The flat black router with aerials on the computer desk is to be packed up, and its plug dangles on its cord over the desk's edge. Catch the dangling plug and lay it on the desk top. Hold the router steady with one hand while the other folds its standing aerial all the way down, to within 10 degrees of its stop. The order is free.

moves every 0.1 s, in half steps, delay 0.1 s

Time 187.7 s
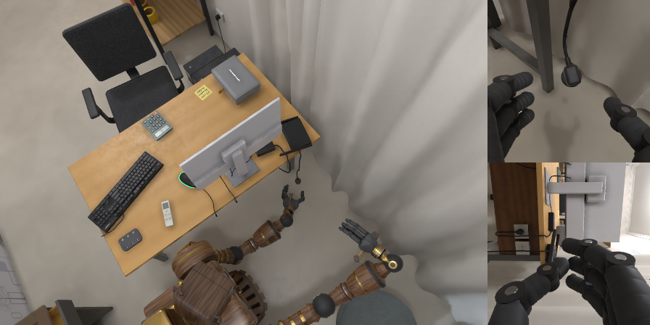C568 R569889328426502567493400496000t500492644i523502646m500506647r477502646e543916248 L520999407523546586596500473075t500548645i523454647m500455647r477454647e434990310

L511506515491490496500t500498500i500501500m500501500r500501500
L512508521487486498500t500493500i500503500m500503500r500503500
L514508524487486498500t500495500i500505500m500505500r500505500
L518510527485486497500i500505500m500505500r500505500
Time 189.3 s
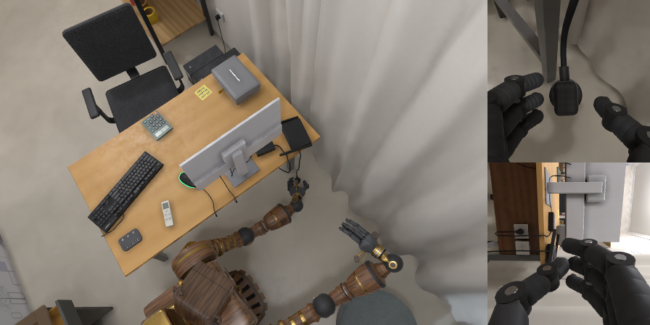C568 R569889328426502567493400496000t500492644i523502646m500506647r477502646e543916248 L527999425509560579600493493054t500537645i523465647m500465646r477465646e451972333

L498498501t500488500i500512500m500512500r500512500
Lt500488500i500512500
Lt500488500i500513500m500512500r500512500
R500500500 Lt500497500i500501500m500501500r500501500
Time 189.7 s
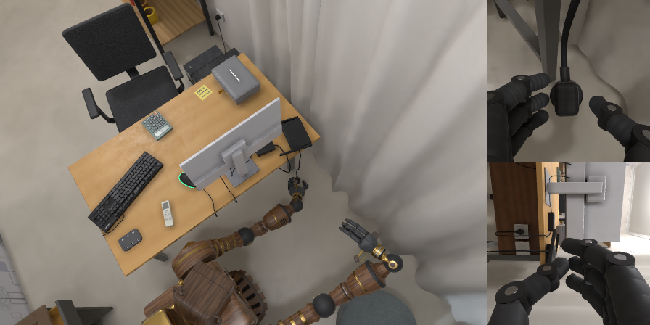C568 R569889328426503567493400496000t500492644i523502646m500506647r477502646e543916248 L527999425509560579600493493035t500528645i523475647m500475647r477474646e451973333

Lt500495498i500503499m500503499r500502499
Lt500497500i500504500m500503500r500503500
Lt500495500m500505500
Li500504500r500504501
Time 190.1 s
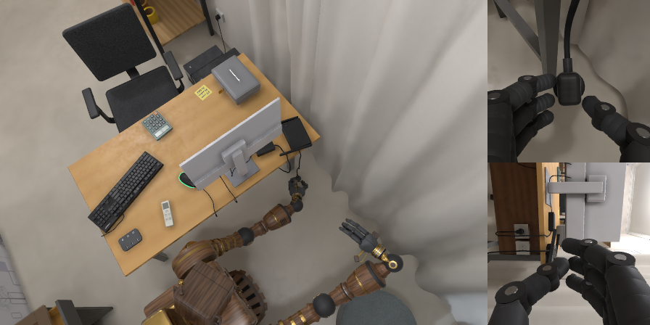C568 R569889328426502567493400496000t500492644i523502646m500506647r477502646e543916248 L527999425510560579600493493026t500523644i523480647m500479646r477478646e451973333

R501500502 L500500500t500498500i500501499m500501500r500501500
R499500503 L498500501t500495498i500504498m500502499r500503499
Lt500490496i500507498m500505498r500505498
Lt500486495i500508498m500507498r500506498
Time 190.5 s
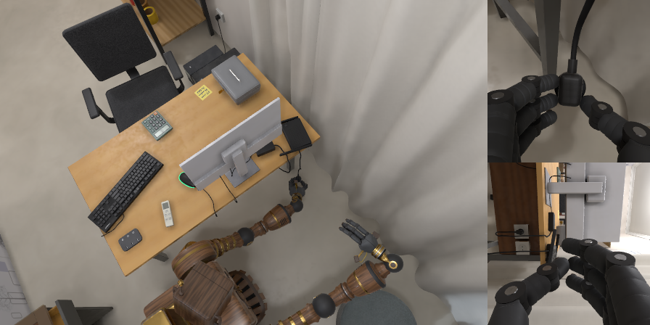C568 R569889328426502567493400496000t500492644i523502646m500506647r477502646e543915248 L527999425509560579600493493021t500520644i523482646m500481646r477481646e451973333

L500498500m500507498
R499498498 L500498500i500508498m500508498r500504499
R501498497 L502498499i500509497m500510497
Li500510497
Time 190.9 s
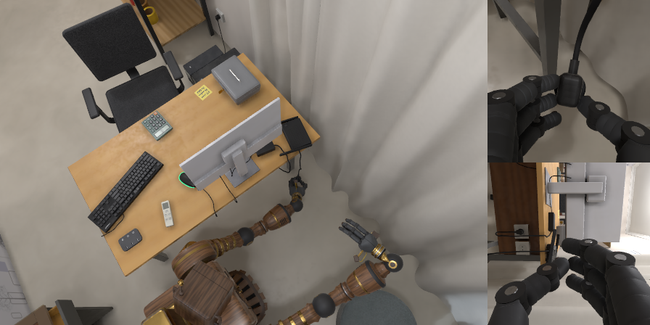C568 R569889328426503567493400496000t500492644i523502646m500506647r477502646e543915248 L527999425509560579600493493019t500517644i523482647m500480646r477487644e451973333

L501498497m500511497
L498498492499506503500
L495494487501512506500
L491490477502516511500
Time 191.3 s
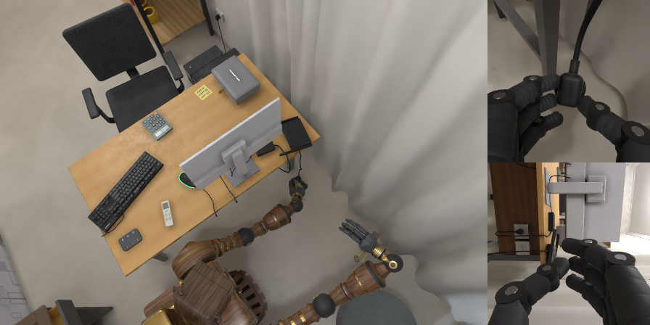C568 R569889328426503567493400496000t500492644i523502646m500506647r477502646e543916248 L527999424511561579599495490019t500518644i523483646m500481647r477488644e449975331

L489486469502522515500
L485482467503526517500
R498498501 L482478464504528519500
L480474461502530520500
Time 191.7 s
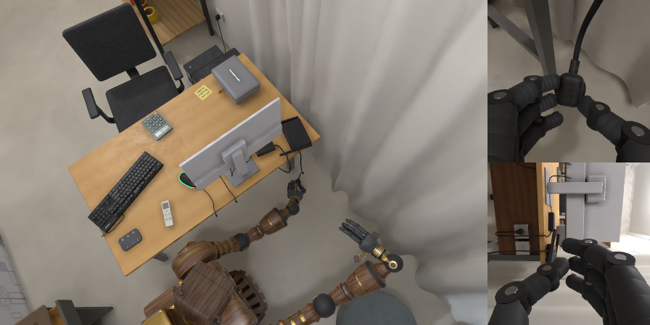C568 R569889328426502567493400496000t500492644i523502646m500506647r477502646e543916248 L524999417518561577596507473019t500518644i523483647m500481647r477488644e441984324

L479472464505530520500
L478470466505530520500
L481468467505530520500
L481468472507530519500
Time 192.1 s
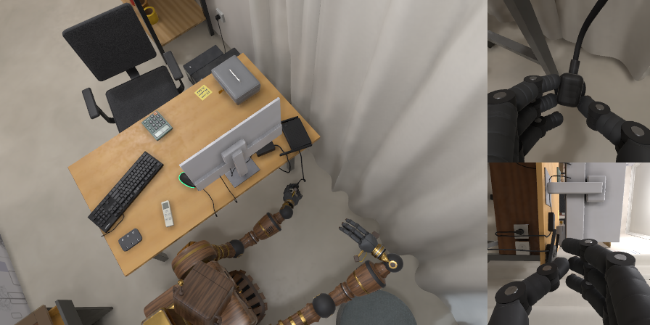C568 R569889328426502567493400496000t500492644i523502646m500506647r477502646e543915248 L519999409526562574585522452019t500518644i523483647m500481647r477488644e433989317

L482468473507530519500
R499498498 L484468477506530522500
L485468479506530522500
L488470479506528522500
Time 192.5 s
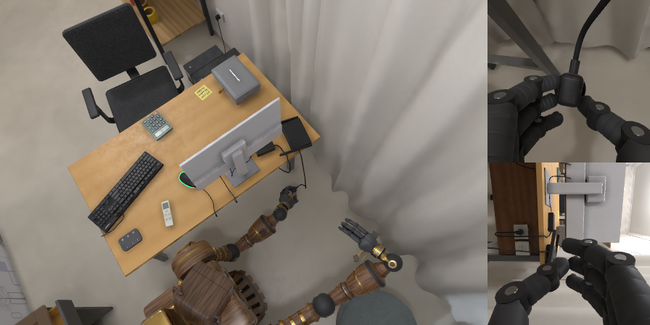C568 R569889329426503567493400496000t500492644i523502646m500506647r477502646e543916248 L515999403532564570567537436019t500518644i523483647m500481647r477488644e428992314

L489470481508528521500
L488468484507530519500
L486468485507530519500
L485466486508528521500
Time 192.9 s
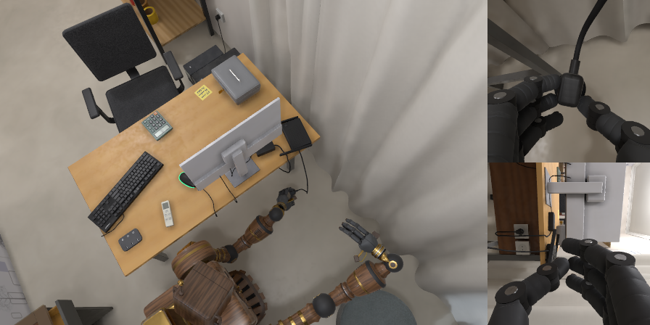C568 R569889328426502567493400496000t500492644i523502646m500506647r477502646e543916248 L513999399537566566544550425019t500518644i523483647m500481647r477488644e426993313

L483466487509528520500
L480462486511530519500
L479458484511530519500
L478456483511528519500
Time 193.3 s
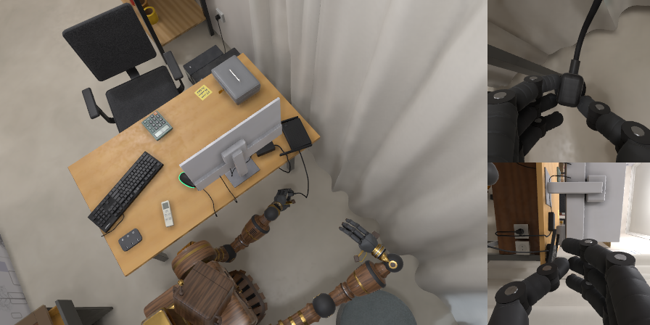C568 R569889328426503567493400496000t500492644i523502646m500506647r477502646e543916248 L509993395541567562518561423019t500518644i523483647m500481647r477488644e423994314

L478452483513528518500
L477448481516528516500
L476444479518526515500
L475440480519524517500
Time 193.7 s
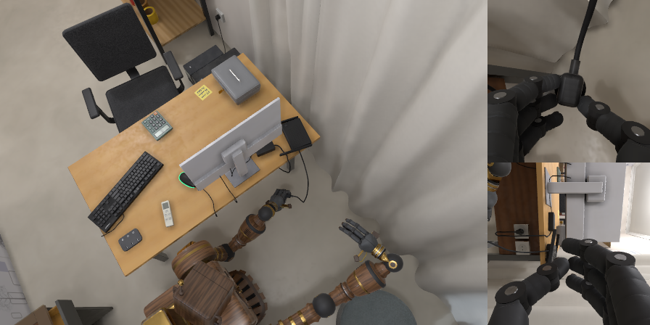C568 R569889328426502567493400496000t500492644i523502646m500506647r477502646e543916248 L504983391545566560492570429019t500518644i523483647m500481647r477488644e422994314

L476434479520524518500
L476430479522524517500
L476428482523522516500
L476426486524520518500
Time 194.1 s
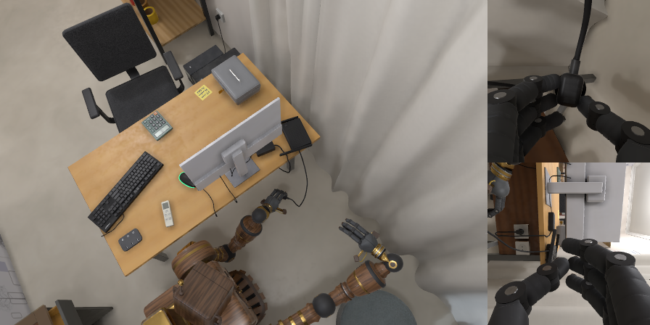C568 R569889329426502567493400496000t500492644i523502646m500506647r477502646e543916249 L499968387548562562471578445019t500518644i523483647m500481647r477488644e424994314

L477424488524518518500
R499498498 L480420489525516520500
L482418492526514522500
L485414497525512523500
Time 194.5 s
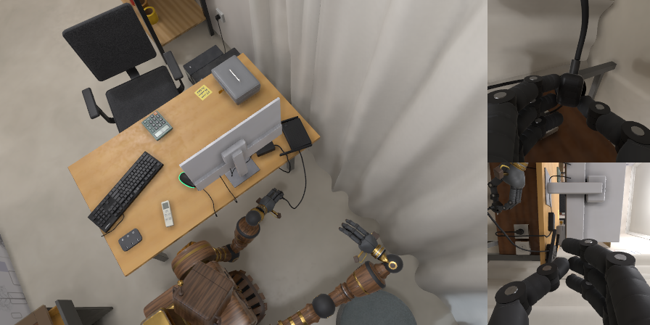C568 R569889328426502567493400496000t500492644i523502646m500506647r477502646e543915248 L494951384548557567452581466019t500518644i523483647m500481647r477488644e434990314

L487412501523510524500m500511496r500501500
L490408503522506526500
L494406506522504529500
L496404509518500531500
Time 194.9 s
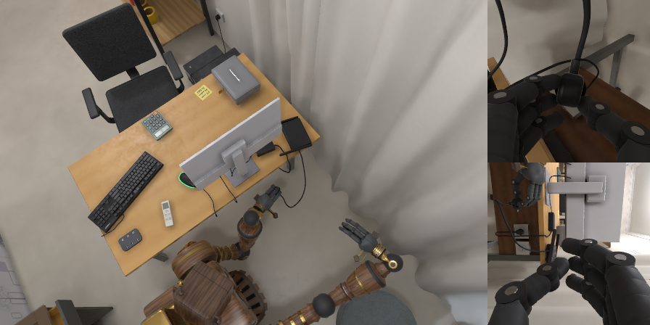C568 R569889328426503567493400496000t500492644i523502646m500506647r477502646e543915248 L491931384542553574435574484019t500518644i523483647m500481647r477488644e452978316

L495406515515494533500
L493416520512488532500
L490428527509482527500t500490497i500508497
L486446531506478522500
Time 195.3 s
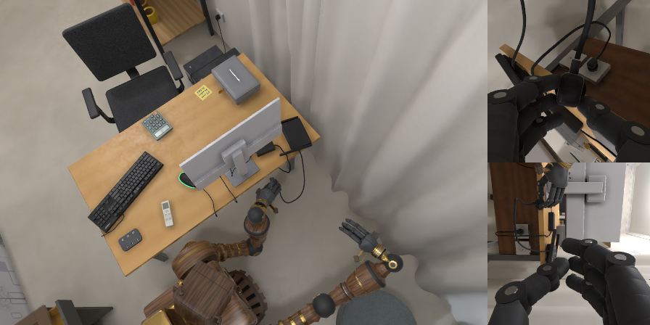C568 R569889328426502567493400496000t500492644i523502646m500506647r477502646e543916248 L489911388524553581420558486019t500518644i523483647m500481647r477489644e466961321

L483464531506478518500
L485478525506482510500
R500498500 L490486519504486507500t500491497i500507498r500499500
L494492510t500492497m500510496
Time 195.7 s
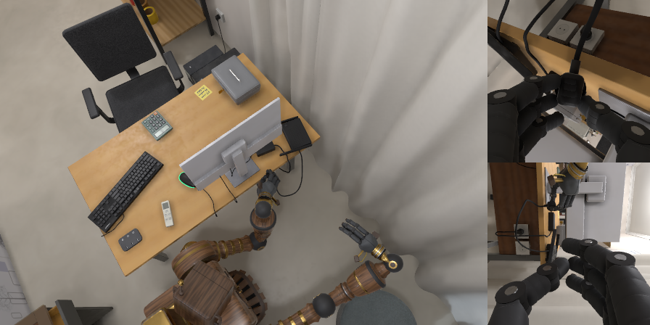C568 R569889328426502567493400496000t500492644i523502646m500506647r477502646e543916248 L486904395505552585416549476019t500518644i523483646m500481646r477489644e468956326

Lm500509497r500498501
Li500506498
Lm500509497
Li500506498
hold
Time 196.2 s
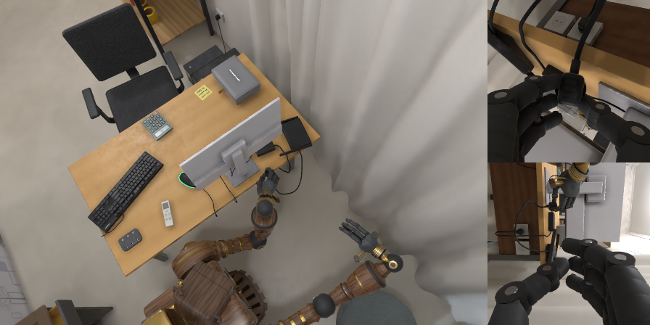C568 R569889328426503567493400496000t500492644i523502646m500506647r477502646e543915248 L485904396503552586416548474019t500518644i523484647m500482646r477487645e468956326

hold
L501500502
hold
hold
hold
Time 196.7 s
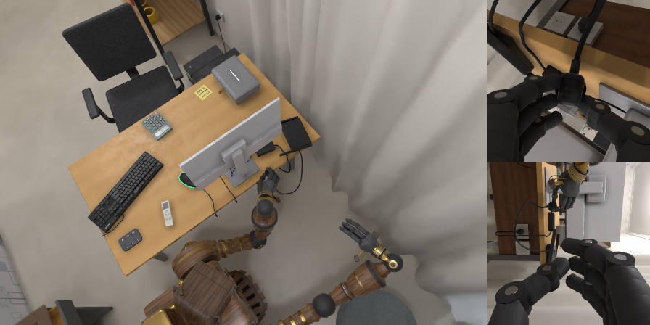C568 R569889329425502567493400496000t500492644i523502646m500506647r477502646e543915249 L485904396503552586416548474019t500518644i523484647m500482646r477487645e468956326

L499498498
L502500499
L502498499501500502500
L502498499501500509500
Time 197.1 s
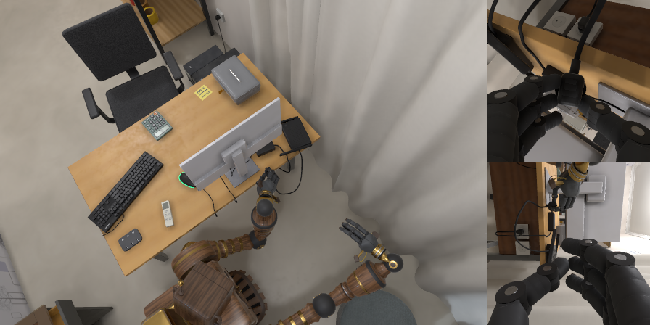C568 R569889328426503567493400496000t500492644i523502646m500506647r477502646e543915248 L485904396503551586416548474019t500518644i523484647m500482646r477487645e468956326

L502498499499502519500
L501498502500504528500
L501498502501504534500
R497500502 L501498502502504536500
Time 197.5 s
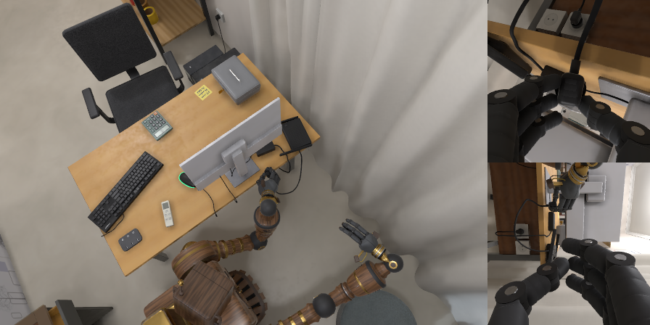C568 R569889328426503567493400496000t500492644i523502646m500506647r477502646e543915248 L486904396494551586407530476019t500518644i523484647m500482646r477487645e470955324

R498500501 L501498502502506536500
L500498504501506537500
L500498504500504535500
L500500507497502534500
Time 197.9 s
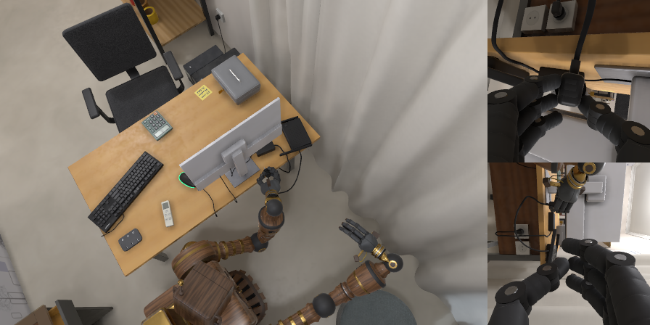C568 R569889328426503567493400496000t500492644i523502646m500506647r477502646e543916248 L486904397484547587402503480019t500518644i523484647m500482646r477487645e471955322

L499500510495502535500
L497500511493502536500
L496500509493502536500
L496500509493500536500
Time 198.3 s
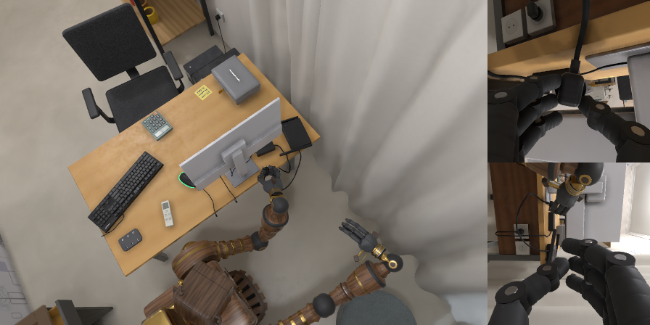C568 R569889328426503567493400496000t500492644i523502646m500506647r477502646e543916248 L485904399472545585405475482019t500518644i523483647m500482646r477487645e471953324

L495500512493500536500
L495502515492502535500
L494502517490502534500
L494502522487502533500
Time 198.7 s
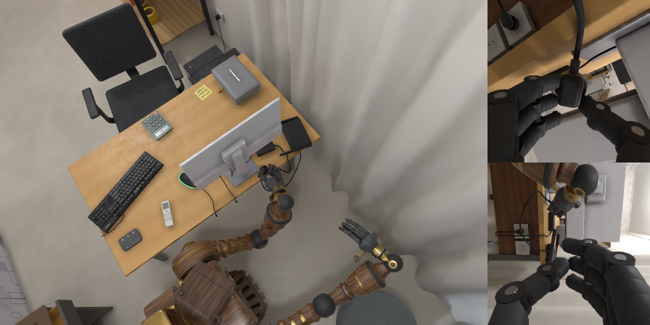C568 R569889328426503567493400496000t500492644i523502646m500506647r477502646e543916248 L484904402461541582415449485019t500518644i523483647m500481646r477487645e470953327

L492504526485500534500
L493504527484500532500
L492502526484500532500
L491504528484500532500
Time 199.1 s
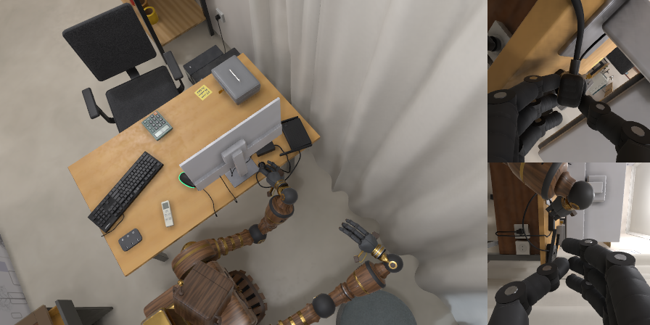C568 R569889328426502567493400496000t500492644i523502646m500506647r477502646e543916248 L482905408450539577432428493019t500518644i523483647m500481646r477487645e468951334

R499500503 L490504531482500529500
L488504530485500522500
L486504527489500518500
R500498500 L485506525491498512500
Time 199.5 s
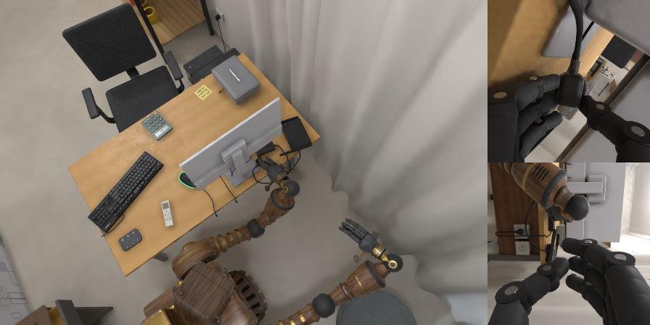C568 R569889328426503567493400496000t500492644i523502646m500506647r477502646e543915248 L479907415442537573446416501019t500518644i523483647m500481646r477487645e466949340

R500498500 L487506521492498509500
R499498498 L490506515494500506500
L495504507
L498500504498500501500
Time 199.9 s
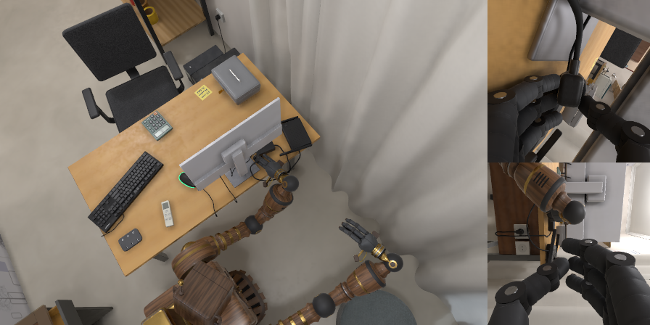C568 R569889328426503567493400496000t500492644i523502646m500506647r477502646e543915248 L477908418440538571450413504019t500518644i523483647m500481646r477487645e464949344

hold
hold
hold
L501498502510494489500t500495499i500504499m500506498
L504498502520488479500t500499500i500501500m500501500
